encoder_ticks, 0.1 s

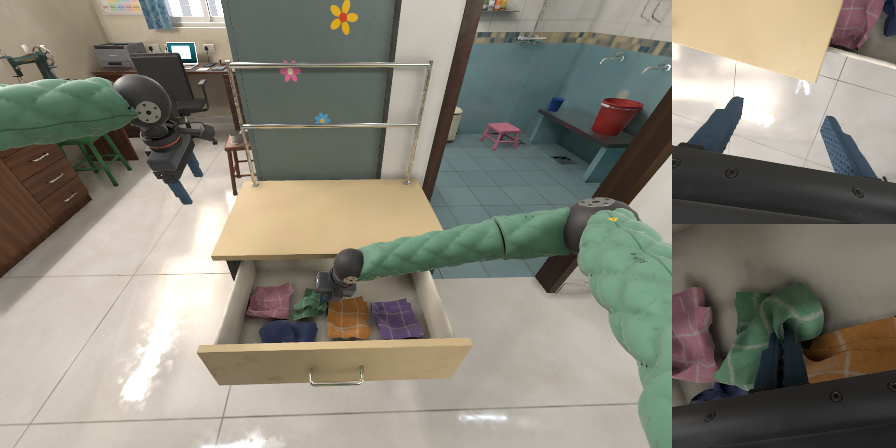R joints 78 32 -110 112 -124 49 -92, 653 38 651, 19 35 -92, 10 -94 -33, 2. L joints 115 65 -110 119 89 -79 -35, 709 348 1017, 24 0 -97, -97 -3 -24, 81. Torso joints 591. Base. Head 0 39. Camera 148 3 1361, 77 0 -64, 0 -100 0
2934,2409,797,3322,640,2610,1007,2,3359,2784,795,3401,3060,1150,1649,81,591,0,0,2048,2049,2492

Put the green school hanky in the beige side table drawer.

2943,2394,789,3319,630,2633,1001,0,3359,2784,794,3401,3060,1150,1649,81,591,0,0,2048,2049,2491
